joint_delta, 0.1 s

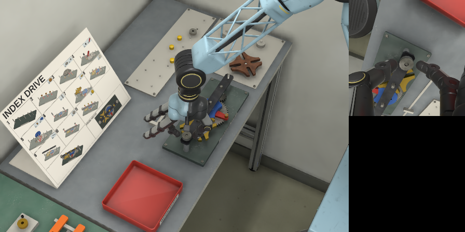R joints 26 30 42 118 -29 42 10, 618 80 91, 1 0 -100, 91 41 1, 36, tips 0 -30 175, 30 118 163, 0 28 178, -30 125 157. Torso joints 495. Base. Camera 154 940 1371, 32 -54 -78, -86 -51 0

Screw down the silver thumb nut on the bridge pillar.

R549525564499452520310501t500500500i500504496m500500500r500499500 B500500500
